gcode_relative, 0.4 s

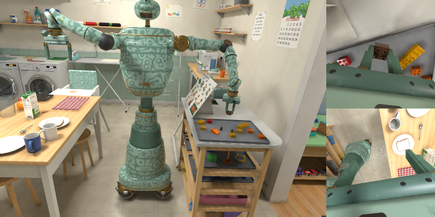R 336 -485 422, 0 0 -100, 0 -100 0, 110. L 238 590 80, -1 1 -100, 54 84 1, 30. Base. Camera 1527 45 610, -93 6 -37, 4 100 5

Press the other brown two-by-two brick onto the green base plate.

T2 G91 G1 X0.1 Y0.2 Z-0.5 A0.0 B0.0 C0.0 S0.0
M100 (base) -2.0 -1.0 3.8
